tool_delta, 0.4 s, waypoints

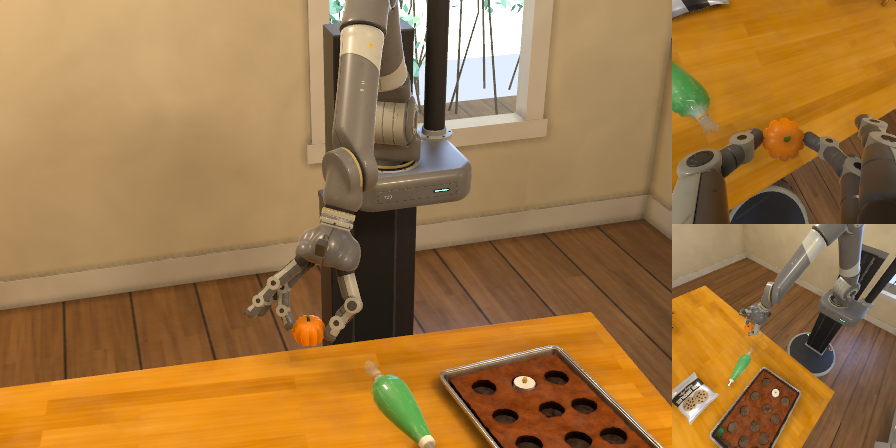R -58 912 1424, -26 86 -43, -95 -14 29, 51, tips 0 -39 176, 30 100 174, 0 35 178, -30 100 174. Camera 1932, -1 45 89, 100 1 0

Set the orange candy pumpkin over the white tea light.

R505421449510502483485t500509498i500499501m500488498r500499501
